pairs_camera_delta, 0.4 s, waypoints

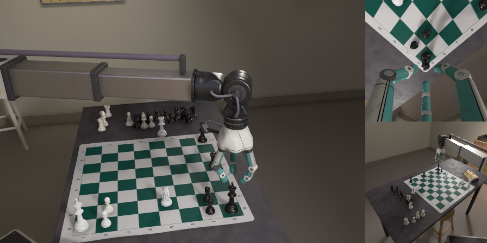R 134 141 993, 2 89 45, 91 -20 36, 38, tips 0 -27 147, 24 14 147, -24 14 147. Camera 690, -2 -90 -45

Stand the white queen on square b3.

position x=-17 y=-16 z=+34 rotation rx=+0.0 ry=-1.8 rz=-0.9 grip=+1 thumb thumb_x=+0 thumb_y=+1 thumb_z=+0 index index_x=+0 index_y=+0 index_z=+0 middle middle_x=+0 middle_y=+0 middle_z=+0
